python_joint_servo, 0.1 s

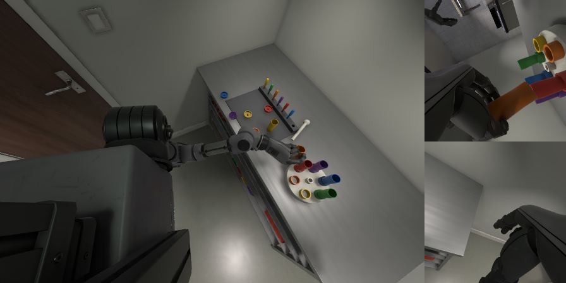R joints -9 120 130 72 -39 61, 486 -386 1226, 0 0 -100, 100 0 0, 96, tips 15 -12 123, 26 105 124, 5 106 125, -16 106 122, -40 102 103. L joints -7 10 123 57 -36 -116, 546 208 1053, 98 8 -16, -11 97 -20, 31, tips 15 -23 124, 22 -68 125, 5 -69 125, -12 -42 56, -28 -39 51. Torso joints 767. Base. Head 81 66. Camera 169 59 1617, 6 40 -91, 99 -15 0
right.servo_j([-0.160, 2.098, 2.261, 1.262, -0.680, 1.068])
right.gripper.move(0.096)
right.move_thumb(0.015, -0.012, 0.123)
right.move_index(0.026, 0.105, 0.124)
right.move_middle(0.005, 0.106, 0.125)
right.move_ring(-0.016, 0.106, 0.122)
right.move_little(-0.040, 0.102, 0.103)
left.servo_j([-0.114, 0.171, 2.153, 1.003, -0.634, -2.023])
left.gripper.move(0.031)
left.move_thumb(0.015, -0.023, 0.124)
left.move_index(0.022, -0.068, 0.125)
left.move_middle(0.005, -0.069, 0.125)
left.move_ring(-0.012, -0.042, 0.056)
left.move_little(-0.028, -0.039, 0.051)
torso.move(0.767)
base.move(0.000, 0.000, 0.000)
head.move(1.422, 1.153)

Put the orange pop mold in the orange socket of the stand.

right.servo_j([-0.159, 2.096, 2.261, 1.263, -0.681, 1.065])
left.servo_j([-0.050, 0.049, 2.101, 1.056, -0.770, -2.267])
left.gripper.move(0.016)
left.move_thumb(0.017, -0.041, 0.119)
left.move_index(0.021, -0.059, 0.123)
left.move_middle(0.005, -0.061, 0.123)
left.move_ring(-0.011, -0.041, 0.057)
left.move_little(-0.027, -0.039, 0.051)
